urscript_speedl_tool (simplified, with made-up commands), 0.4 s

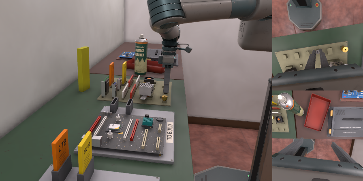R 247 140 1634, 0 100 0, 27 0 96, 128. L 153 388 1152, -1 100 -1, -15 -1 -99, 17. Base. Camera 411, 1 33 95, 100 -3 0

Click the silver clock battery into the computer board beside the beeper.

right: speedl(in_tool([0.000, 0.000, 0.000, 0.00, 0.00, 0.00]), a=5)
right: rq_move(0)
left: speedl(in_tool([-0.001, 0.019, -0.064, 0.00, 0.00, 0.09]), a=5)
left: rq_move(255)
set_base([0.000, 0.000, 0.000])
